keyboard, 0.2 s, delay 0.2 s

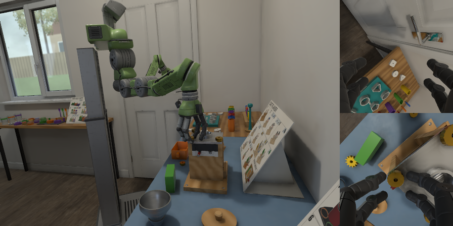R 68 272 769, 1 100 0, 81 -1 58, 31, tips 18 -23 147, 18 24 146, -18 23 147, -18 -23 147. L 12 137 1911, 44 81 39, 61 -59 54, 98, tips 19 57 147, 18 -57 147, -18 -57 147, -18 57 147. Base. Camera 466, -2 21 98, 100 8 0

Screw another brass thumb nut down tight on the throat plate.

R> q1 x11 index 0 -1 0 middle 0 -1 0 ring 0 1 0
